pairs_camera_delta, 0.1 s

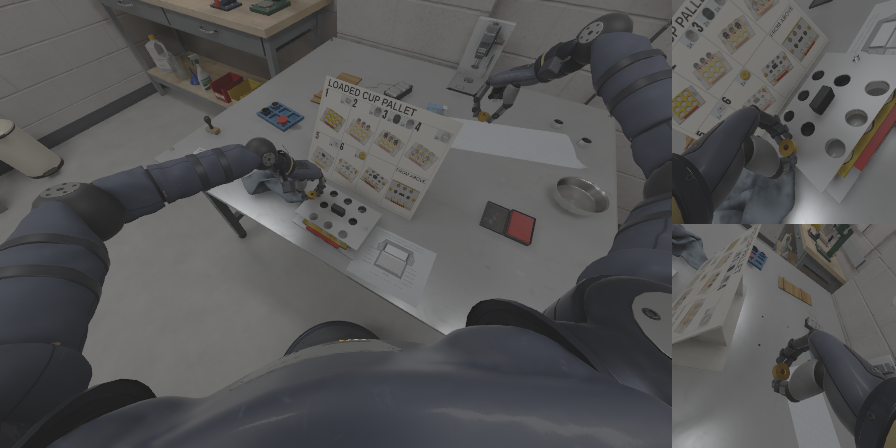R 407 -300 614, 0 51 86, -60 -69 41, 23, tips 15 28 124, 24 65 125, 7 67 126, -10 42 56, -22 41 51. L -74 -95 703, 0 51 86, -86 44 -26, 22, tips 16 -27 124, 24 -64 125, 6 -64 125, -10 -43 56, -22 -42 51. Base. Camera 1356, 0 -51 -86

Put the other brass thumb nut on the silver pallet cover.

R: position x=+0 y=+0 z=+0 grip=-15 thumb thumb_x=+1 thumb_y=+12 thumb_z=-3 index index_x=-1 index_y=-6 index_z=-2 middle middle_x=-1 middle_y=-6 middle_z=-2 ring ring_x=+0 ring_y=-1 ring_z=+0 little little_x=+1 little_y=-1 little_z=+1 | L: position x=-1 y=+0 z=+0 rotation rx=+0.0 ry=-2.8 rz=-4.7 grip=-15 thumb thumb_x=-1 thumb_y=-4 thumb_z=-1 index index_x=-1 index_y=+2 index_z=+0 middle middle_x=+0 middle_y=+3 middle_z=-1 ring ring_x=+0 ring_y=+0 ring_z=+0 little little_x=+1 little_y=+1 little_z=+0 | base forward=+0 left=+0 turn_left=+0.0
